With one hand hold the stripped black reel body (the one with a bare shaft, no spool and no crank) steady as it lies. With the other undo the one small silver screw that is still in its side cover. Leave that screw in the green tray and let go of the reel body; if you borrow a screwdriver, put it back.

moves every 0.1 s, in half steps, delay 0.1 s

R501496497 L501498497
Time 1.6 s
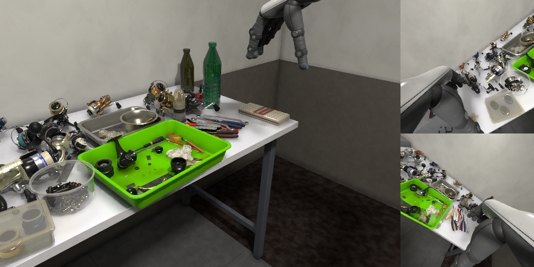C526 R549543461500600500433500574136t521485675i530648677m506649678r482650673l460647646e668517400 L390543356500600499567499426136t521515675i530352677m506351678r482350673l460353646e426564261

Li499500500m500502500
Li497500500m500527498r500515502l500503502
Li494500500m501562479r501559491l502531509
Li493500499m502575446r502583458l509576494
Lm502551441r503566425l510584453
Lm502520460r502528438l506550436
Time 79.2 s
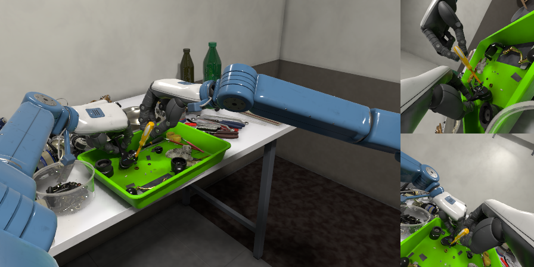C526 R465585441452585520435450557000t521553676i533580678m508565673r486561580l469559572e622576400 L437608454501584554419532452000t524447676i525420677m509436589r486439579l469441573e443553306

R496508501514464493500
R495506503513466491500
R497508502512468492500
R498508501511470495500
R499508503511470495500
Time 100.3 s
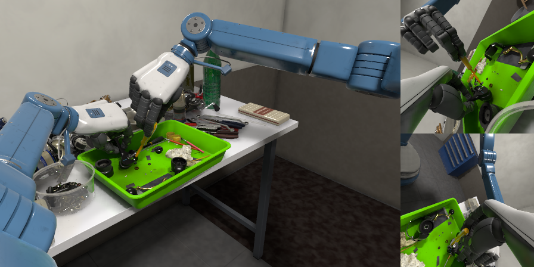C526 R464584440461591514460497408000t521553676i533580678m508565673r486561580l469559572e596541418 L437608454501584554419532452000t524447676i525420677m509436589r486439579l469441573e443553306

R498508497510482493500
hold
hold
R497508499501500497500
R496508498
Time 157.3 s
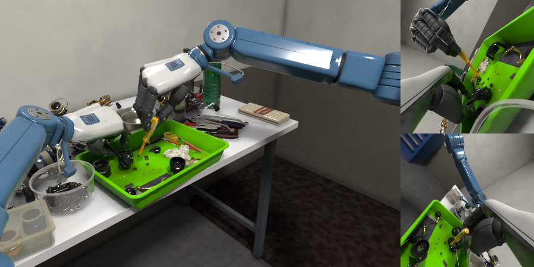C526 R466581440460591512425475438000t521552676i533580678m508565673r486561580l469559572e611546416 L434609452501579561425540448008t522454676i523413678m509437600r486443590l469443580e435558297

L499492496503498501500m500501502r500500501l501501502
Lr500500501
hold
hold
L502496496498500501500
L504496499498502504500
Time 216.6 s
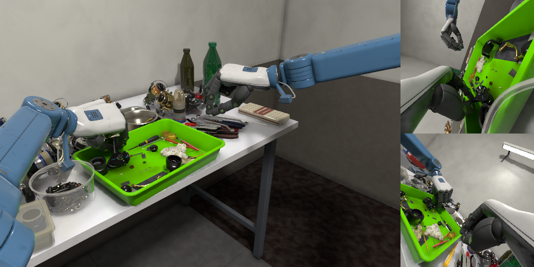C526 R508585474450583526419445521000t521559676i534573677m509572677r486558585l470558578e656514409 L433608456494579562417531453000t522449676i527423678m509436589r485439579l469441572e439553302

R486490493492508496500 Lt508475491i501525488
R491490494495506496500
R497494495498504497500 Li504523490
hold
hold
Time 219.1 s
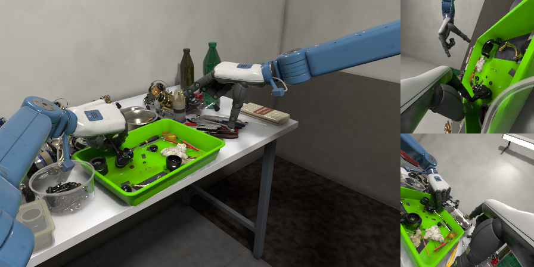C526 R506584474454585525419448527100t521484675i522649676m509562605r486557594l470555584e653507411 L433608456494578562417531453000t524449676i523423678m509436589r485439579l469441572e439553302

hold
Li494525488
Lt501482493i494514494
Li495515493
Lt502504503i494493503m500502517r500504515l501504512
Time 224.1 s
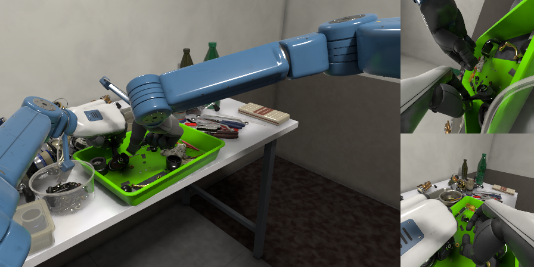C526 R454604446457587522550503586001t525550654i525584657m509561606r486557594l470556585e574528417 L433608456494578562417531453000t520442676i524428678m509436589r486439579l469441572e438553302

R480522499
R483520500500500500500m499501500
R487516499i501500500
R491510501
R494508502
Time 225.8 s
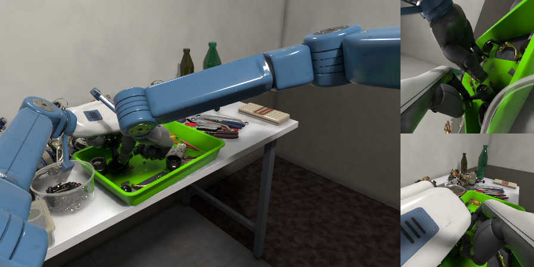C526 R449611447457587522552504585002t525550654i526584657m509562606r486557594l470556585e569532415 L433608456495579562417531454000t520442676i524428678m509436589r486439579l469441572e443558304

Le531504520
L502494496e528502520
Le528500520
Le529500521
L501494497e527496522
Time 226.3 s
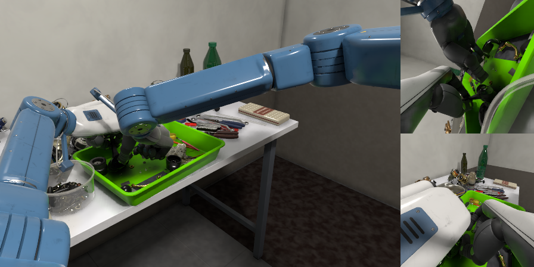C526 R449611447457587522552504585002t525550654i526584657m509562606r486557594l470556585e569532415 L433608456495578562417531454000t520442676i524428678m509436589r486439579l469441572e450562306

Le526494521
Le526492521
Le526490521
Le525488522
Le523486520
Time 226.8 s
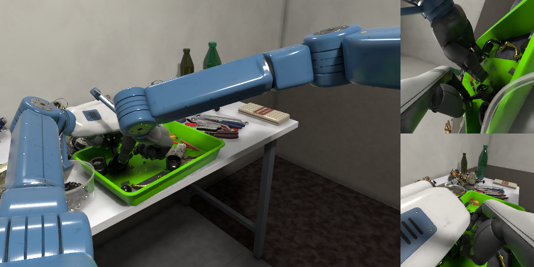C526 R449611447457587522552504585002t525550654i526584657m509562606r486557594l470556585e569532415 L433608456495578562417531454000t520442676i524428678m509436589r486439579l469441572e456565309

L501496497e523482520
L499496496e522484521
Le521484520
R499496496t500497500i500503500
R498496494 L502494496496500505500e501472516
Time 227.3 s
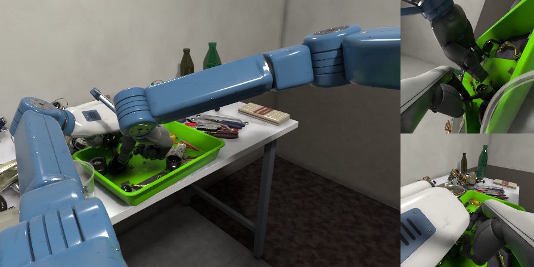C526 R449611447457587522552504585002t525550654i526584657m509562606r486557594l470556585e568532415 L433608456495578562417532454000t520442676i524428678m509436589r486439579l469441572e462565312

R497498488 L499494496495502506500e495464518
R496500483501502502500 L502494496492502506500
R494504480501504502500 L502496496488502508500t503475491i504524490
R492504481502508503500 L502494496488504508500t503482494i503518493
R493504483503510505500 L502492496490504507500t503480492i503521491
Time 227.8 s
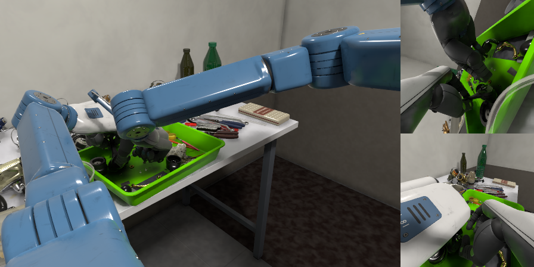C526 R448612444456587523554504584006t525547655i526587657m509562606r486557594l470556585e566534413 L433608456492582556414523454000t520441676i524427678m509436589r486439579l469441572e462559315

R495506482505508504500 L501496494490504507500t503478491i503523490
R494508480505508504500 L501496494488504508500t504475490i505525489
R493510483503510505500e474514486 L501494494489504505500t503474490i503526488
R494510485503508505500e475512488 L503492491489504505500t502475490
R495508489502506503500 L505492487492504506500
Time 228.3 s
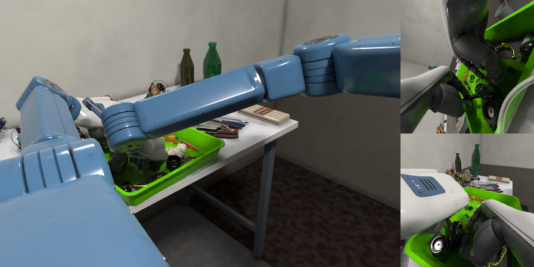C526 R446615440454584530561504579006t525547655i526587657m509562606r486557594l470556585e562537411 L432609456489587548412514455000t520441676i524427678m509436589r486439579l469441572e459543320

R498508489501506502500 L506494484493502504500
R498504494 Lt503477491i504524490
hold
L507494486t502485495i503517494m500500499r499499499l500500499
R499498496 Lt501489496i502513495
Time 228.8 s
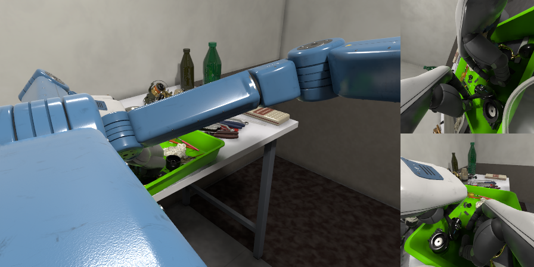C526 R445617439454583533563504577006t525547655i526587657m509562606r486557594l470556585e560538410 L432608456488588545411510456000t520441676i524427678m509436589r486439579l469441572e459537322

hold
Lt501488496l501500500
Lt503487497i502512496
Lm500500501
L503492486t503488496
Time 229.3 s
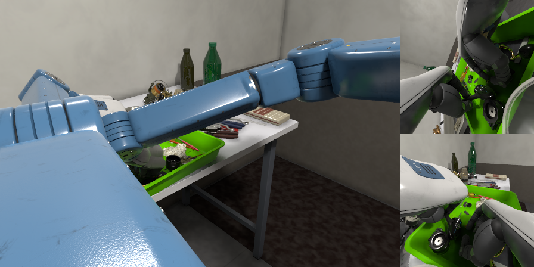C526 R445617439455583532563504577006t525547655i526587657m509562606r486557594l470556585e560538410 L433608456488588545411510456000t520442677i524426679m509436588r485438579l469441572e459538322

Lt503488496i502514495
hold
Lt502487496
hold
hold
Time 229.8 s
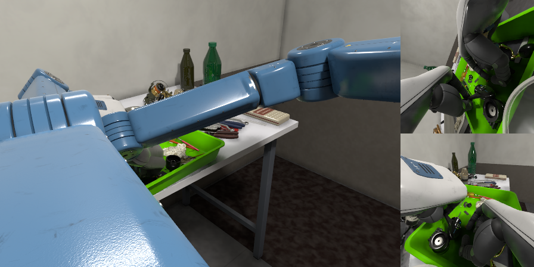C526 R445617439455583532563504577006t525547655i526587657m509562606r486557594l470556585e560538410 L432608456488588545411510456000t520442677i524426679m509436589r485438579l469441572e459536322

R498496504
R496494508500498500500
R496494512500496500500
R500494514501496502500
R501494516
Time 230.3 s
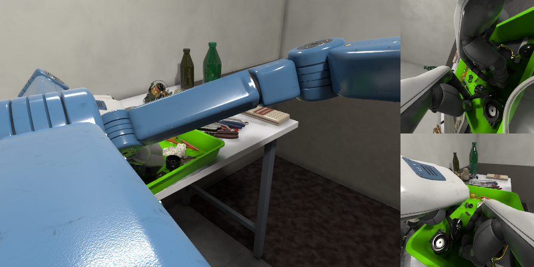C526 R445616441454583532562504579006t525547655i526587657m509562606r486557594l470556585e561538411 L432608456488588545411510456000t520442677i524426679m509436589r485438579l469441572e458536322

R499494513500498500500
R497496507502498499500 L506494484
R497496502 Lt502490497i502510497
R496498501501500502500 L506494481502500499500t501497499i501503499
L506494481t500501500i499500500l500500501
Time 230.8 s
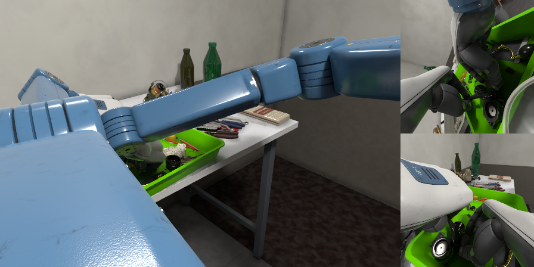C526 R444616444453583531561504580006t525547655i526587657m509562606r486557594l470556585e561538411 L432608456488588545411510456000t520442677i524426679m509436589r485438579l469441572e459542320

R499498498501500502500 L508496483i499500500l500500501
R497496499 L505494487502500499500t500498500l501500500e489496495
R497496499501500502500 L505496487l501500500e487494495
Ri499500500 L502498484501500497500t501499500i500499500m500501502r500501502l501501501e489492498
R499498498501500502500 Lt501503499i499491501m500501503l500501502e490484500
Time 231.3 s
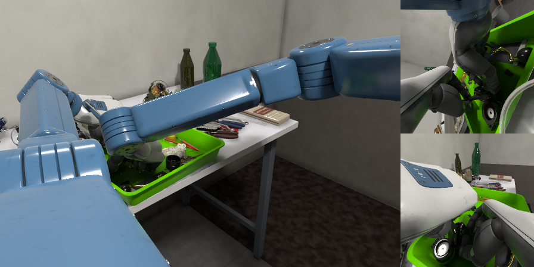C526 R443616444452582532560505579006t525547654i526587657m509562606r486557594l470556585e561538411 L433608454488588546411511456000t519444677i523425679m509436589r485438579l468441572e458550317

R499498498 Lt502507499i499490501m500501507r500503504l501503504
Rt500499501 L502494492502500499500t502511499i498487500m500500508r501504505l502504505
Li499491498m500500509r501504506l501502507
Lt500504500i499494498m500501507r500501509l501500505
Lt500499500m500501505r499499506l501500503
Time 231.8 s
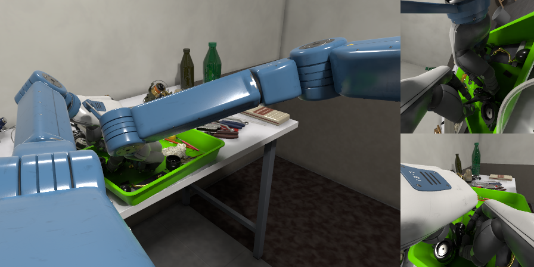C526 R443616445452581532560505580006t524547655i525587657m509562606r486557594l470556585e561538411 L433608453489588546411512456007t521455676i522416678m509437601r486444587l469445580e457550316

Lr500499505l501500502
Lm500500502l500500503
hold
hold
hold
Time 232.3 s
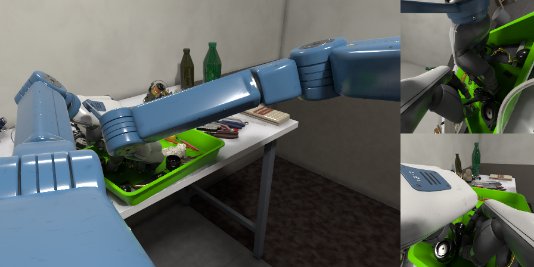C526 R443616445452581532560505580006t524547655i525587657m509562606r486557594l470556585e561538411 L433608453489588546411512456007t521454676i522413678m509438606r486443594l469445584e457550317

L501496494i500501500
hold
L503496493
hold
hold
hold
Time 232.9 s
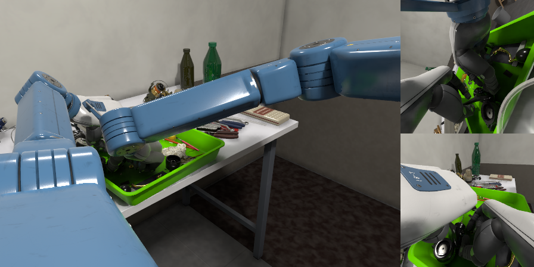C526 R443616445452582532560505580006t524547655i525587657m509562606r486557594l470556585e561538411 L433608454489588546411512456006t521454676i522414678m509438606r486443594l469445584e457550317

L499496491
L497496488
L495496486e484482501
L495498486
Rt499498501
R501496497 L498496489
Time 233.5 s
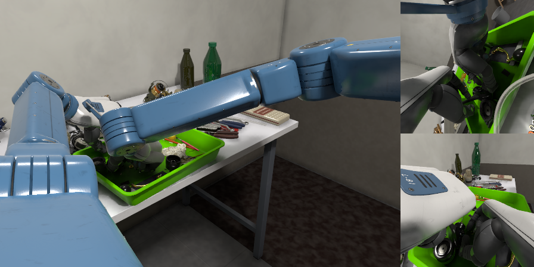C526 R443616444452582532560505580006t524547655i525587657m509562606r486557594l470556585e561538411 L431608452489588546411512456006t521454676i522414678m509438606r486443594l469445584e455551315

L502496492
R501496497t500499500
R501494497
R502494496
R502494496t500501500
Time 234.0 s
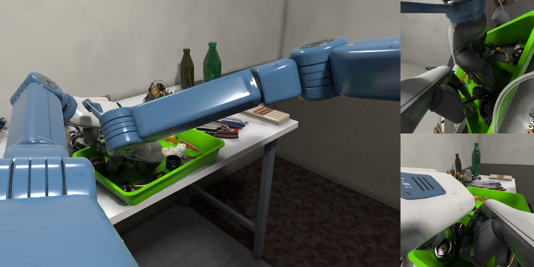C526 R443615444452582532560505580008t524545655i525587657m509562606r486557594l470556585e561538411 L431608452489588546411512456006t521454676i522414678m509438606r486443594l469445584e455551315

R502494496
R502492496
hold
R501494497
R501494497
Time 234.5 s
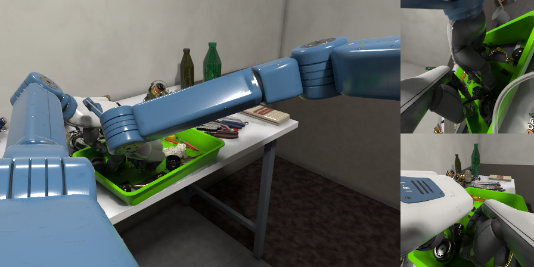C526 R444614444452582532560505580007t524546655i525587657m509562606r486557594l470556585e562538411 L431608452489588546411512456006t521454676i522414678m509438606r486443594l469445584e455551315

hold
hold
R501498497
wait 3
R502494496e492494498
R505490494503500501500e497496499
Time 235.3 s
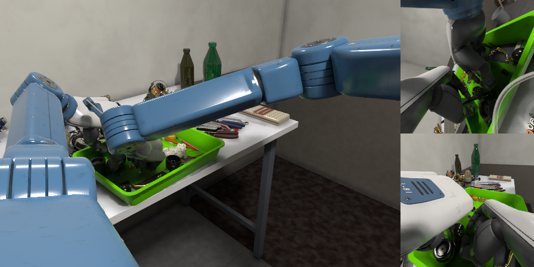C526 R444614444452582532560505579007t524546655i525587657m509562606r486557594l470556585e562538411 L431608452489588546411512456006t521454676i522414678m509438606r486443594l469445584e455551315

R507486493504500502500e504508499 L502494492502502499500
R509486489503500505500e508518502 L503494491504502499500e488482503
R510486490503500505500e512520499 L503492491506502498500e487494495
R509484492503500505500e512522499 L499492488508504497500e489496495
R507488493503502505500e508524497 L501490487509506496500e491496497
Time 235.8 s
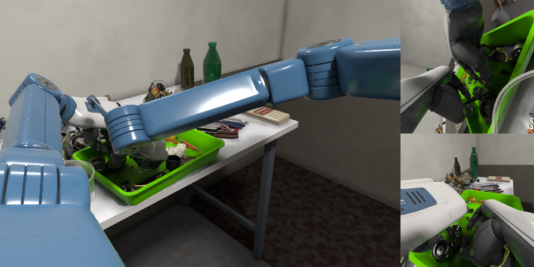C526 R446611442449579534560504580007t524546655i525587657m509562606r486557594l470556585e566539412 L431607452491586550410515459006t521454676i522414678m509438606r486443594l469445584e452553313

R505488494e507522496 L501490487509506496500e492496496
R504492495e504522495 L499490488509506496500e495492496
R502494496501500502500e503522493 L502492489508504497500e491492501
L504492492506504498500e494488502
Le497482507
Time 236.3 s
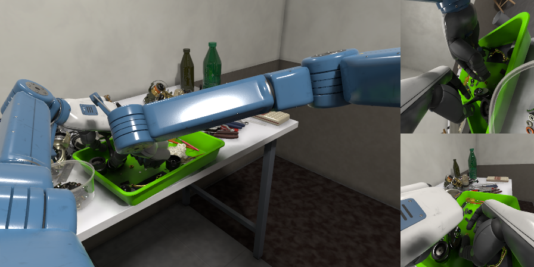C526 R447609442448578535561505579007t524546655i525587657m509562606r486557594l470556585e569544412 L432605451495583556409520464006t521454676i522414678m509438606r486443594l469445584e449556309

L500496493
hold
L501496494502500499500
hold
Lt500499500i500502500
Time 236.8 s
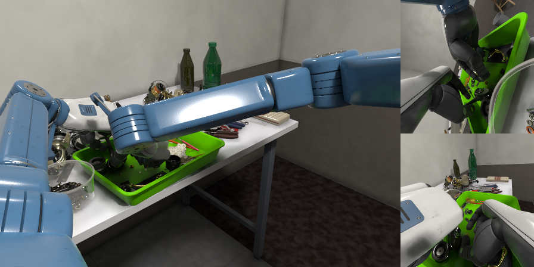C526 R447609442448577536561505579007t524546655i525587657m509562606r486557594l470556585e569544412 L432605451496582557409520465006t521454676i522414678m509438606r486443594l469445584e449557309

Lt500496500i501506500
hold
Lt500496500i501506500
Lt500496500i500506500
Lt500501500i500502499
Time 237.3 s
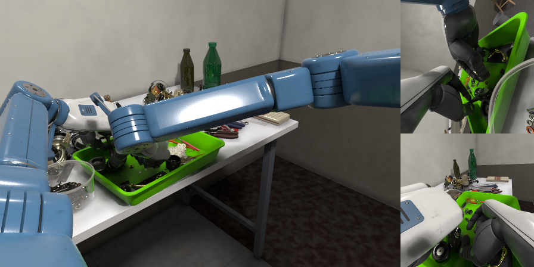C526 R447609442448577536561505579007t524546655i525587657m509562606r486557594l470556585e569544412 L432605451496582557409520465000t521450677i523420679m509438606r486443594l469445584e449557309

Lt501497499i501504498m500500499r500500499l501500499
Lt501492497i501507497m500501495r500500496l501499496
Lt501491497
Li501508498m500500495r500500496l501499496
Lm500500495r499500496l501499497
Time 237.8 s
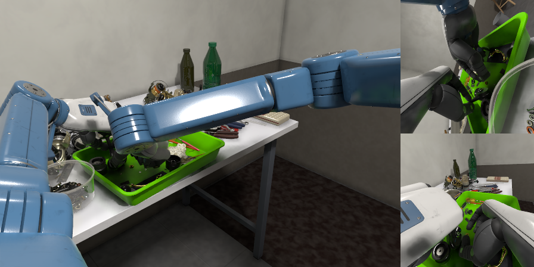C526 R447609442448577536561505579007t524546655i525587657m509562606r486557594l470556585e569544412 L432605451496582557409521465000t522448676i523422678m509439600r486443589l470444580e449557309

Lr499500496l501499497
Lt500493498m500500496r500499496l500499497
Lm500500496r500499496l500499497
hold
L501498494m500500496r500499496l500499497
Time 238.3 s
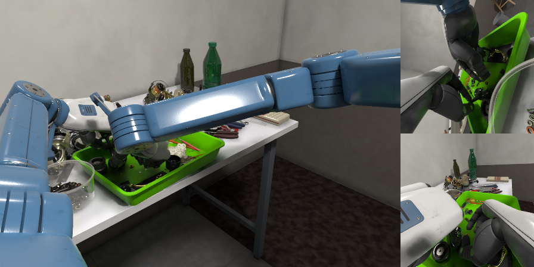C526 R447609442448577536561505579007t524546655i525587657m509562606r486557594l470556585e569544412 L432605451496582557409521465000t522449676i523422678m509438594r486442584l470442575e449557309

hold
Lm500499497r499498498
hold
Lm500498498r499498499
hold
R501496497502498499500t500503500i500496500
R500494500503492498500t501505500i501495500
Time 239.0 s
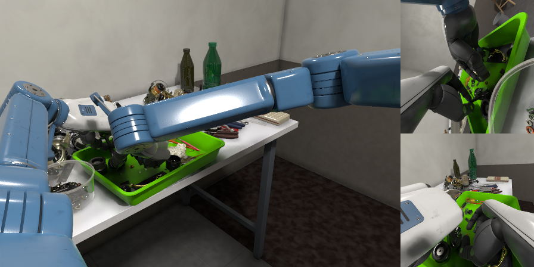C526 R447609441448577536560504580006t524547655i525586657m509562606r486557594l470556585e569544412 L432605451496582557409521465000t522449676i523422678m510436589r485440580l469441573e449557309

R499492503507486496500i501495500
R500490507509482496500t500504500
R500490507511480495500t500502498i500496498m500500499r500500499l500500499
R503496508512478492500t500499500i500499500m499500500l501500500
R503502508512478492500t500500499i500499500
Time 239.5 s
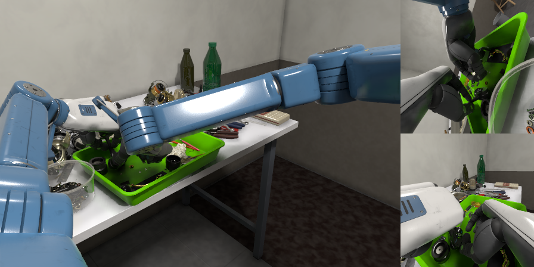C526 R447608444447578533546494588000t525552654i526580656m509562605r486557594l470556584e573541414 L432605451496582557409521465000t522449676i523422678m510436589r485440580l469441573e449557309

R503506508511478495500t501504498i501496498m500500498r500500498l500500498e516494506
R501508504511478495500t500501500i499500500m500500501r499500500l499500500e513492505
R499508503511478495500i499501501m500500501r500500501l500500501e511492505
R497508499508482494500e508502502
R496508501505490497500e499506498
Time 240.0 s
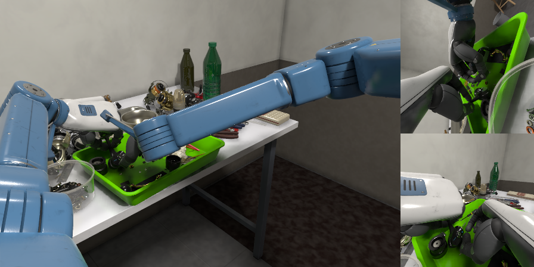C526 R447611445445578530529484594000t525553654i526580657m509562605r486557594l470556585e577539415 L432605451496582557409521465000t522449676i523422678m510436589r485440580l469441573e449557309

R496508501
R494504499501498502500i501500500
R496504498m499500500
R497502499
R499500498
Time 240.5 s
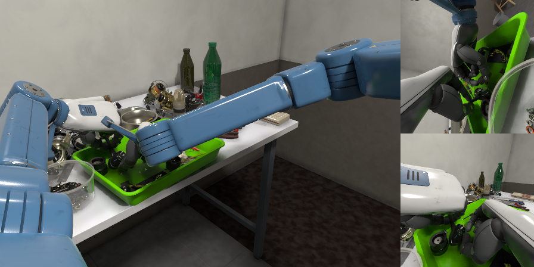C526 R446613446445578530525482595000t525553654i527580657m508562605r486557594l470556585e577540415 L432605451496582557409521465000t522449676i523422678m510436589r485440580l469441573e449557309

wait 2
Ri499500500m501500500
hold
R499500498
R497502499
R496504498
R496504498
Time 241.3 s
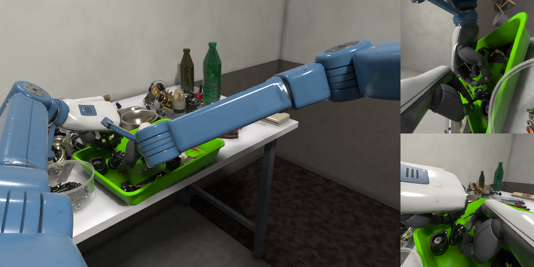C526 R445614446445578530526482595000t525553654i526581657m509562605r486557594l470556585e577541415 L432605451496582557409521465000t522449676i523422678m510436589r485440580l469441573e449557309

R496502498
R496500498
R496500498
R499502498
R499500498
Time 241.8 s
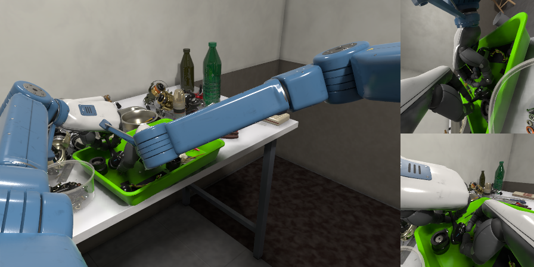C526 R444615446445578530525482595000t525553654i526581657m509562605r486557594l470556585e576541415 L432605451496582557409521465000t522449676i523422678m510436589r485440580l469441573e449557309

R499500498
hold
R501496497
hold
hold
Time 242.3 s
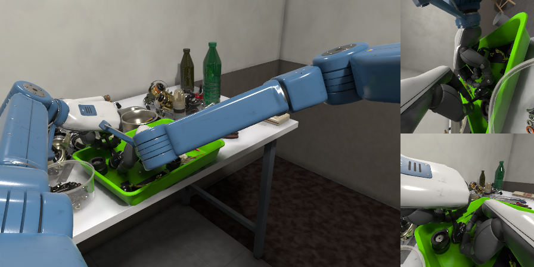C526 R444615446445578530526482595000t525553654i526580657m509562605r486557594l470556585e576542414 L432605451496582557409521465000t522449676i523422678m510436589r485440580l469441573e449557309

R500498500
hold
hold
R501498497503502501500
R499498498506506498500
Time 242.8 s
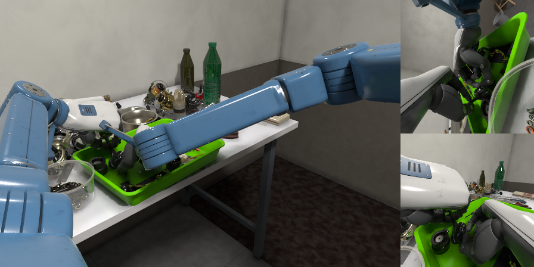C526 R444615446445578530526482595000t525553654i526580657m509562605r486557594l470556585e576542414 L432605451496582557409521465000t522449676i523422678m510436589r485440580l469441573e449557309

R498500497509506499500
R498500497507506500500
R498500497504504499500i499501500
hold
hold
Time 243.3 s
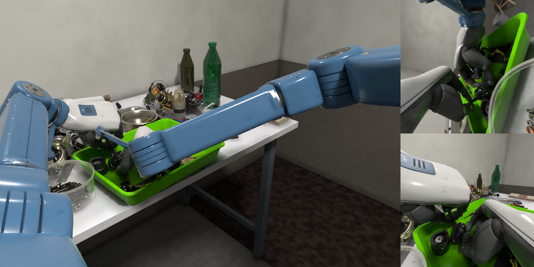C526 R444615446447576536530477593000t525553654i526580657m509562605r486557594l470556585e573543413 L432605451496582557409521465000t522449676i523422678m510436589r485440580l469441573e449557309

Rt500501501i500499500
Rt500504500i501495500
Rt500505500 Lt499493498i501508497r500499499
R499498498502500499500t500504500i501495500
Rt500504500i500497500
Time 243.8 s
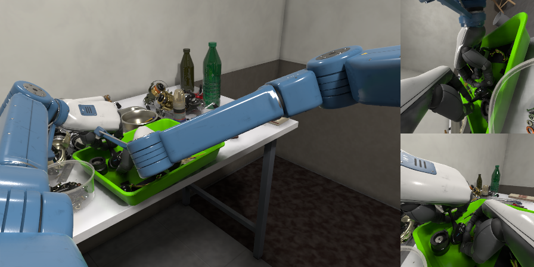C526 R444615446447576536530477593000t525556654i527577657m509562605r486557594l470556585e572543413 L432605451496582557409521465000t521449676i523423678m510436589r485439580l469441573e449557309

Rt500500499i500499499m500500499r500500499l500500499
Rt500501498i500498498m500500496r500500496l501500496
Rm500500495
Rt500503499i500497499m500500495r500500496l501501496
Rt500502500m500500496r500500496l500501497
